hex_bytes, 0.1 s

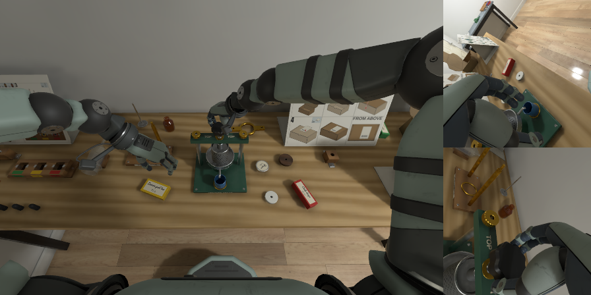R -6 452 405, 0 100 -1, -71 1 71, 46, tips 12 10 105, 21 69 105, 5 68 105, -8 34 51. L -168 445 249, 0 100 0, -100 0 10, 46, tips 12 -10 104, 20 -68 105, 5 -69 105, -8 -34 55. Base. Head 0 54. Camera 695, 0 81 59, 100 0 0

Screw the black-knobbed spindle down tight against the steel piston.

800800800801803AA19998047CA81980981E80B7FF81B80D8008008008008008008008008006DA800800800800800800800800800800800800800800800800800
